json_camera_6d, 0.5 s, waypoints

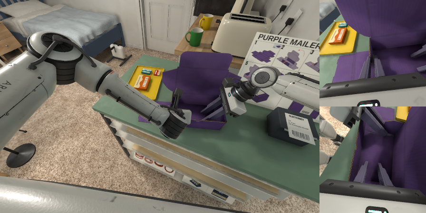R 202 44 576, -45 51 73, 11 -78 61, 35. L 55 9 602, 8 -16 98, 99 8 -7, 13. Base. Head 8 52. Camera 498, 0 -62 -79
{"right": {"position": [0.202, 0.044, 0.576], "rotation": [-0.886, -0.358, -0.294, 0.113, -0.782, 0.613], "gripper": 0.035}, "left": {"position": [0.055, 0.009, 0.602], "rotation": [0.067, -0.985, -0.161, 0.995, 0.078, -0.065], "gripper": 0.013}, "base": [0.000, 0.000, 0.000], "head": [0.131, 0.908]}

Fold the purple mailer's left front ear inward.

{"right": {"position": [0.204, 0.057, 0.589], "rotation": [-0.892, -0.353, -0.281, 0.114, -0.779, 0.617], "gripper": 0.035}, "left": {"position": [0.050, 0.011, 0.604], "rotation": [0.074, -0.989, -0.125, 0.996, 0.080, -0.048], "gripper": 0.057}, "base": [0.000, 0.000, 0.001], "head": [0.132, 0.908]}
